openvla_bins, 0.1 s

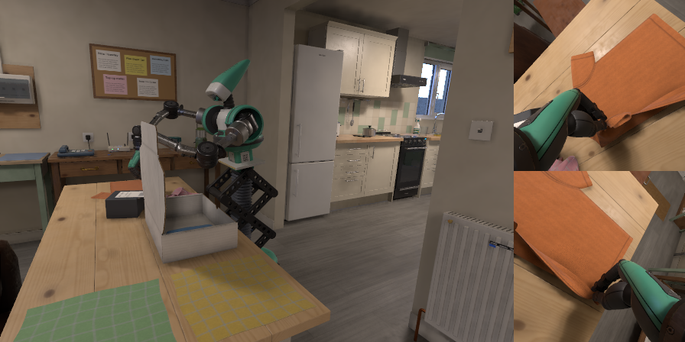R -607 21 1579, 40 82 41, -79 54 -30, 0, tips 14 40 125, 23 50 126, 6 52 126, -12 47 122, -28 49 109. L -530 30 1353, 43 80 41, 77 -56 29, 0, tips 14 -40 126, 22 -52 126, 2 -48 125, -12 -47 122, -27 -49 109. Base. Camera 1205, 3 -98 -21

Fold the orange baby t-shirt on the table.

128 128 128 130 129 126 0 128 128 128 128 128 128 128 128 128 128 128 128 128 128 128 125 132 127 130 129 124 0 128 128 128 128 128 128 128 128 128 128 128 128 128 128 128 128 128 128
